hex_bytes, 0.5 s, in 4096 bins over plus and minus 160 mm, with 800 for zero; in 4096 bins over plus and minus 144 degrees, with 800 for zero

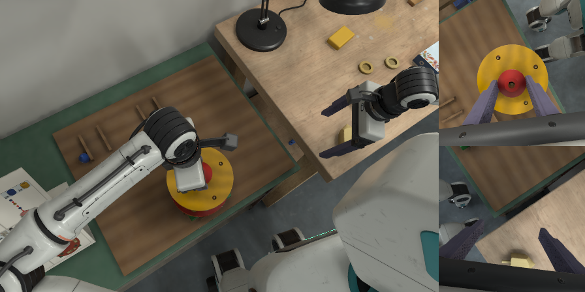R 329 717 307, -26 97 4, 16 0 99, 110. L -1 677 183, 17 98 3, 20 0 -98, 55. Base. Camera 871, 6 94 35, 100 -7 0

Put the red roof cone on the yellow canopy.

8008008008008008002397F380482B800800800A32800800800
